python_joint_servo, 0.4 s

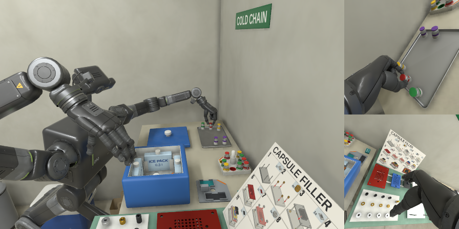R joints 22 127 34 109 121 -81 36, 378 -300 360, 0 0 -100, 100 0 0, 96, tips 15 -12 123, 21 106 124, 4 106 125, -13 107 122, -28 104 102. L joints 69 77 -41 65 95 -69 -30, 529 604 52, 1 0 -100, -98 22 -1, 9, tips 15 -30 125, 16 -63 126, 6 -43 74, -10 -40 66, -21 -39 59. Torso joints 159. Base. Camera 661 -688 628, -27 89 -36, 96 27 -6
right.servo_j([0.379, 2.220, 0.585, 1.904, 2.120, -1.411, 0.624])
right.gripper.move(0.096)
right.move_thumb(0.015, -0.012, 0.123)
right.move_index(0.021, 0.106, 0.124)
right.move_middle(0.004, 0.106, 0.125)
right.move_ring(-0.013, 0.107, 0.122)
right.move_little(-0.028, 0.104, 0.102)
left.servo_j([1.197, 1.338, -0.716, 1.134, 1.650, -1.207, -0.532])
left.gripper.move(0.009)
left.move_thumb(0.015, -0.030, 0.125)
left.move_index(0.016, -0.063, 0.126)
left.move_middle(0.006, -0.043, 0.074)
left.move_ring(-0.010, -0.040, 0.066)
left.move_little(-0.021, -0.039, 0.059)
torso.move(0.159)
base.move(0.000, 0.000, 0.000)

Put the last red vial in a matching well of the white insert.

left.servo_j([1.194, 1.340, -0.717, 1.134, 1.652, -1.205, -0.533])
left.gripper.move(0.000)
left.move_thumb(0.016, -0.040, 0.122)
left.move_index(0.017, -0.052, 0.122)
left.move_middle(0.006, -0.043, 0.071)
left.move_ring(-0.010, -0.040, 0.063)
left.move_little(-0.021, -0.040, 0.057)
